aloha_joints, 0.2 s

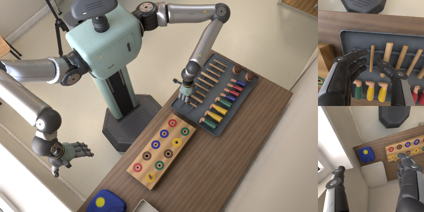R joints -5 141 11 103 -77 50 27, 431 -440 462, 0 0 -100, 0 100 0, 126, tips 0 -75 145, 23 74 147, 0 74 147, -23 74 147. L joints 95 53 -125 128 -59 -19 81, 375 238 58, 6 -4 -100, -21 98 -5, 18, tips 0 18 145, 23 -17 146, 0 -17 146, -23 -17 146. Torso joints 770. Base. Camera 882 -292 1454, -37 24 -90, 64 76 -6
[1.654, 0.928, -2.178, 2.241, -1.038, -0.323, 1.421, 0.14, 0.000, 0.018, 0.145, 0.023, -0.017, 0.146, 0.000, -0.017, 0.146, -0.023, -0.017, 0.146, -0.091, 2.462, 0.189, 1.802, -1.337, 0.864, 0.474, 1.00, 0.000, -0.075, 0.145, 0.023, 0.074, 0.147, 0.000, 0.074, 0.147, -0.023, 0.074, 0.147, 0.770, 0.000, 0.000, 0.000]

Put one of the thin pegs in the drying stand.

[1.654, 0.925, -2.176, 2.241, -1.039, -0.322, 1.424, 0.14, 0.000, 0.019, 0.145, 0.023, -0.017, 0.146, 0.000, -0.017, 0.146, -0.023, -0.017, 0.146, -0.091, 2.462, 0.189, 1.802, -1.337, 0.864, 0.474, 1.00, 0.000, -0.075, 0.145, 0.023, 0.074, 0.147, 0.000, 0.074, 0.147, -0.023, 0.074, 0.147, 0.770, 0.000, 0.000, 0.000]
